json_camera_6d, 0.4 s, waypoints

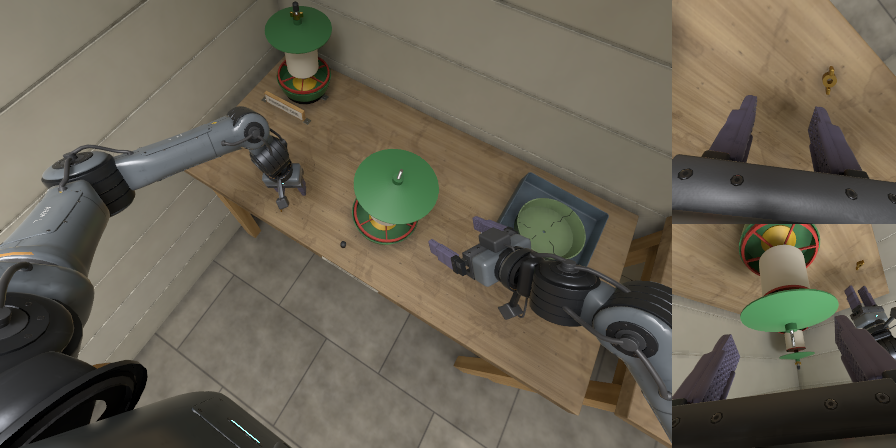R 237 23 594, -32 -33 89, -89 43 -16, 94. L -125 -99 879, 11 26 96, -99 -1 12, 52. Base. Camera 904, 0 -36 -93
{"right": {"position": [0.237, 0.023, 0.594], "rotation": [0.327, 0.841, 0.431, -0.888, 0.429, -0.164], "gripper": 0.094}, "left": {"position": [-0.125, -0.099, 0.879], "rotation": [-0.044, 0.965, -0.260, -0.993, -0.013, 0.121], "gripper": 0.052}, "base": [0.000, 0.000, 0.000]}

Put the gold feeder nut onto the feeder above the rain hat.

{"right": {"position": [0.237, 0.024, 0.593], "rotation": [0.327, 0.841, 0.431, -0.888, 0.429, -0.164], "gripper": 0.094}, "left": {"position": [-0.177, -0.075, 0.942], "rotation": [0.109, 0.927, -0.358, -0.994, 0.102, -0.038], "gripper": 0.052}, "base": [0.000, 0.000, 0.000]}
